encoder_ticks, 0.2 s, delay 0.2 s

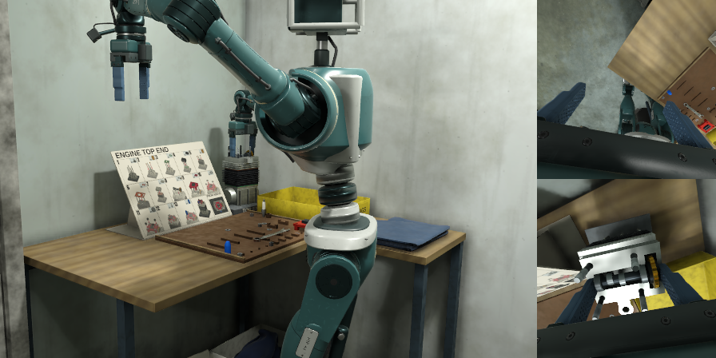R joints 52 72 -34 58 -110 98 11, 422 -644 1039, 3 -1 -100, -53 -85 -1, 85. L joints 142 43 -118 94 126 -98 44, 430 231 1283, 0 0 -100, 0 -100 0, 110. Torso joints 480. Base. Camera -189 1443 1330, 23 -96 -18, -97 -24 2
2636,2862,1665,2710,798,3167,2178,85,3659,2532,703,3113,3486,935,2552,110,480,0,0,2048

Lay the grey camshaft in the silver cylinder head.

2638,2861,1664,2709,797,3168,2178,96,3659,2532,703,3113,3487,935,2552,110,480,0,0,2048
